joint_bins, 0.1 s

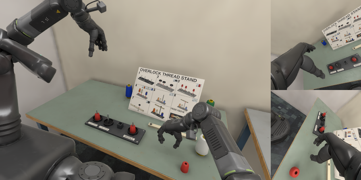R joints 84 87 -59 106 122 -78 -57, 424 -372 833, 0 0 -100, 26 96 1, 43, tips 15 18 125, 24 76 126, 7 76 126, -10 41 66, -21 39 59. L joints 151 8 -81 65 -86 102 -122, 517 -6 1180, 0 0 -100, -100 0 0, 96, tips 15 12 123, 21 -106 124, 4 -106 125, -13 -107 122, -28 -104 102. Torso joints 123. Base. Camera -48 -371 1333, 84 28 -47, 32 -95 1

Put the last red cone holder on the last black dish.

125 136 126 123 133 126 115 113 128 128 128 128 128 128 128 128 128 128 128 128 128 128 128 128 128 128 128 128 128 128 255 128 128 128 128 128 128 128 128 128 128 128 128 128 128 128 128 128 128 128
